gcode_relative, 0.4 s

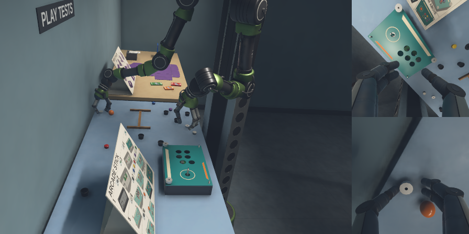R 483 -491 18, 0 0 -100, -98 -18 0, 44, tips 0 -31 145, 12 30 147, -12 30 147. L 333 219 253, 0 0 -100, 34 -94 0, 45, tips 0 32 145, 12 -31 147, -12 -31 147. Base. Camera 964 1055 820, -50 -73 -46, -85 53 8

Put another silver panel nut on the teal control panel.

T1 G91 G1 X0.0 Y0.0 Z0.0 A0.0 B0.0 C0.0 S29.6
T1 M100 (thumb) 0.0 5.3 0.0
T1 M100 (index) 0.0 -5.3 0.0
T1 M100 (middle) 0.0 -5.3 0.0
T2 G91 G1 X0.0 Y0.1 Z0.7 A0.0 B0.0 C0.0 S45.8
